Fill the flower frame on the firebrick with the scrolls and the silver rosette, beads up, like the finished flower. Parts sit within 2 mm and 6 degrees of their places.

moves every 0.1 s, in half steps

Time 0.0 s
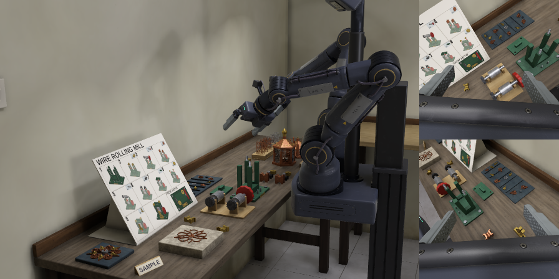C512 R553598787433561457451509587110e641518770 L520589679449566556585528545110e622534621

L500500500500500500460
L498502505500500500460
L492506513500500500460
L484512527500502500500
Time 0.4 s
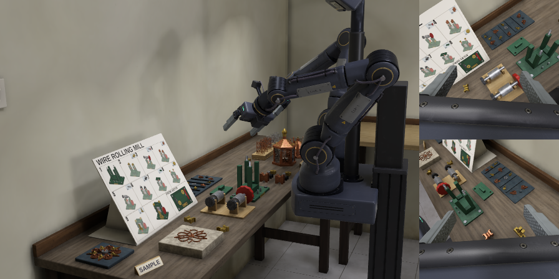C512 R553598787433561457451509587110e641518771 L519589681449566556585527545095e620533621

L476516540501504497460
L468524555501506496460
L462530566502510493460
L458536574502512493467
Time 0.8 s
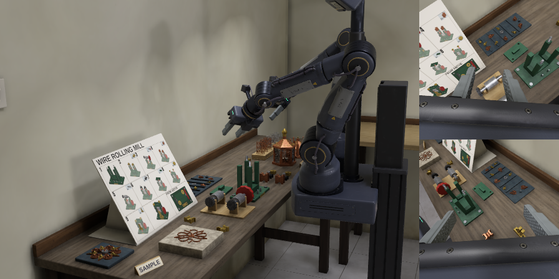C512 R553598787433561457451509587110e641518771 L512595693455567559589524540037e604526622

L454540580502514493500
L452546580501514491500
L452548580501516491500
L455550577501516491500
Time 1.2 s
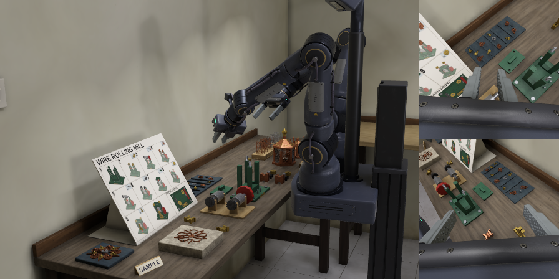C512 R552598787433561457451509587110e641518770 L502605709466570563594518530026e576520631

L457552576501516491500
L456556575501516489500
L457558572501516491500
L459560571501516491500
